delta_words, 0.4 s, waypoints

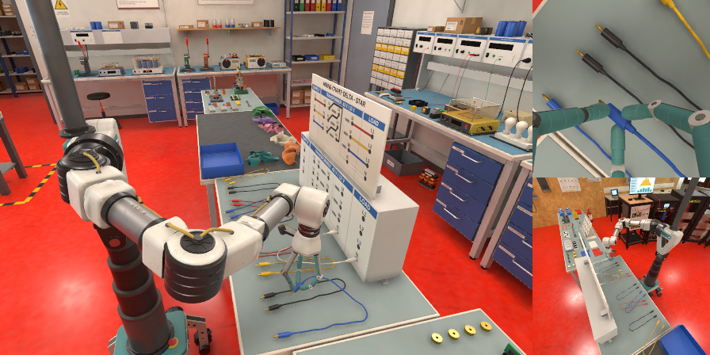R 93 723 648, -9 100 -2, 89 9 45, 15, tips 0 -21 200, 10 1 196, -10 2 196. Base. Camera 1619, -1 48 88, 100 1 0

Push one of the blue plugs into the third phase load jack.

R right 47 up 27 away 54 ccw 45 tipright 22 close 14t500501500i482498494m517498494 B500500500
